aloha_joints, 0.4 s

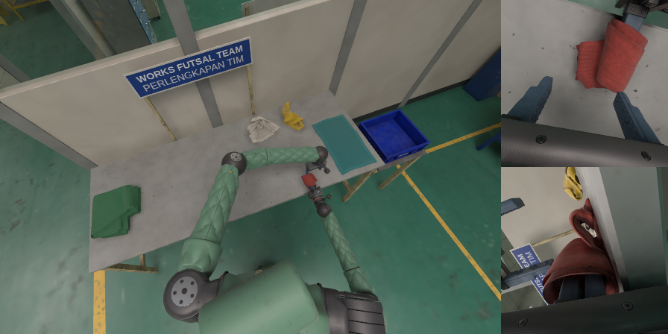R joints -1 25 -21 97 151 -5 147, 753 -199 829, 90 43 -2, -7 10 -99, 4. L joints 78 0 -108 68 85 -69 97, 801 -221 890, 0 0 -100, -45 90 0, 78. Torso joints 854. Base. Camera 151 -10 2160, 45 14 -88, 12 -99 -9
[1.369, 0.000, -1.882, 1.179, 1.482, -1.207, 1.691, 0.71, -0.024, 0.433, -0.366, 1.685, 2.642, -0.087, 2.574, 0.04, 0.854, 0.000, 0.000, 0.000]

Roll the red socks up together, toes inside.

[1.373, 0.030, -1.884, 1.231, 1.470, -1.206, 1.711, 0.71, -0.012, 0.457, -0.381, 1.677, 2.794, -0.089, 2.743, 0.00, 0.854, 0.000, 0.000, 0.000]
